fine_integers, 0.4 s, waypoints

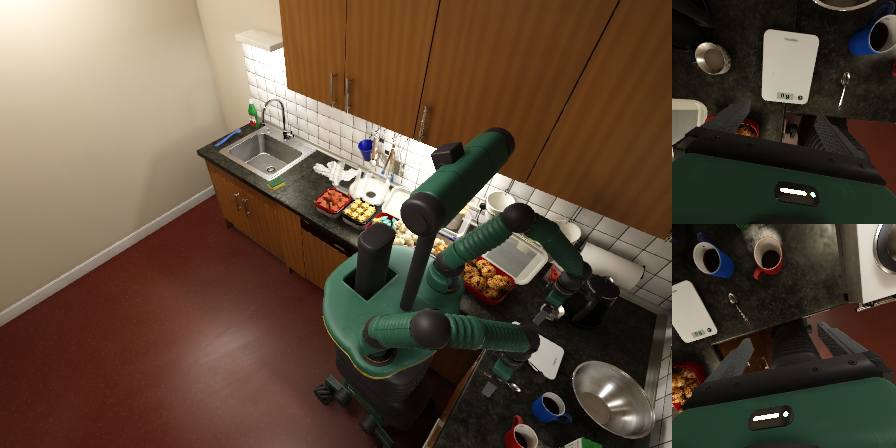R 392 0 1166, 4 1 -100, 4 -100 -1, 110. L 402 395 1116, 0 0 -100, 0 -100 0, 110. Base. Camera 325 -663 2298, -49 49 -72, 70 72 1
39212,-22,116564,-31297,-587,-663,11000,40231,39482,111559,31409,-15,-5,11000,0,0,0

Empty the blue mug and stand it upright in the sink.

47519,8190,107865,-29263,-4795,-5724,11000,40192,39590,111480,31413,-14,11,11000,-1,3,0
